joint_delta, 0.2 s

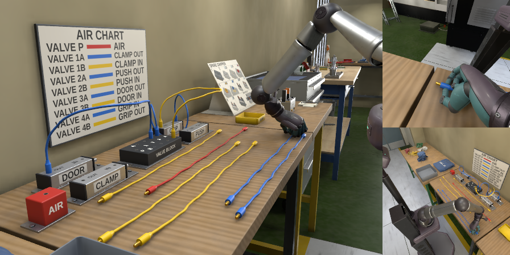R joints 37 63 24 85 -55 81 -155, 415 -292 -4, -1 -48 -88, -100 3 0, 2, tips 18 33 105, 19 57 107, 6 44 72, -10 40 64, -21 39 57. Torso joints 719. Base. Camera 167 1091 366, 45 -86 -24, -89 -46 -2

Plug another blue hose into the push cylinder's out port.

R500501500500500500500498t501515492i503485492m500500497r500500497l501500498 B500500500
